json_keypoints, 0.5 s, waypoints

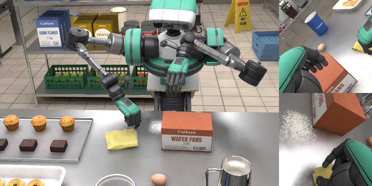R 481 -176 35, 0 -1 -100, 51 86 -1, 10, tips 15 29 124, 15 64 125, 6 43 74, -10 40 66, -21 39 60. L 437 -3 194, 16 -6 -99, -92 34 -17, 60, tips 15 -9 125, 21 -84 126, 4 -84 126, -13 -84 122, -27 -87 109. Camera 1702 -12 872, -87 -9 -48, -8 100 -4
{"right": {"points": [480.7, -174.9, 154.7, 472.9, -189.1, 34.8, 488.3, -163.2, 34.5], "thumb": [15.1, 28.8, 124.2], "index": [15.1, 64.3, 125.0], "middle": [6.3, 43.5, 73.9], "ring": [-10.1, 40.4, 66.3], "little": [-21.4, 39.2, 59.7]}, "left": {"points": [418.1, 4.0, 312.2, 400.5, 10.2, 187.1, 474.0, -17.1, 200.8], "thumb": [14.9, -9.4, 124.8], "index": [20.8, -84.3, 125.7], "middle": [3.8, -83.8, 125.6], "ring": [-12.7, -84.2, 121.9], "little": [-27.3, -87.1, 109.3]}}

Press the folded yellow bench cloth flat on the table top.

{"right": {"points": [482.5, -175.3, 134.3, 474.3, -189.3, 14.5, 489.4, -163.6, 14.2], "thumb": [15.2, 28.7, 124.8], "index": [14.7, 64.7, 125.0], "middle": [6.3, 43.4, 73.7], "little": [-21.1, 39.3, 59.9]}, "left": {"points": [418.2, 4.5, 312.4, 400.6, 10.6, 187.3, 474.2, -16.6, 200.9], "thumb": [14.9, -9.5, 124.8], "index": [20.8, -84.5, 125.7], "middle": [3.8, -83.9, 125.6], "little": [-27.2, -86.5, 109.2]}}
